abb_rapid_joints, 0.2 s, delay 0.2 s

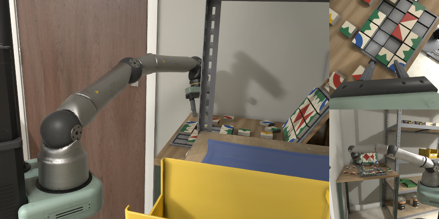R joints -32 66 -50 41 22 92 -75, 698 121 55, -9 -37 -92, -98 21 1, 56. Torso joints 405. Base. Camera -231 -885 443, 56 78 -27, 82 -58 3
MoveAbsJ [-32.1,65.9,-49.7,40.9,22.4,91.6,-75.3], vmax, fine, tool0;
g_MoveTo 56.0;
Set_torso [404.8];
Set_base [0.0,0.0,0.0];

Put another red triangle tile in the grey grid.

MoveAbsJ [-31.2,68.5,-45.5,36.2,14.6,74.2,-107.4], vmax, fine, tool0;
Set_base [-0.1,0.1,0.0];
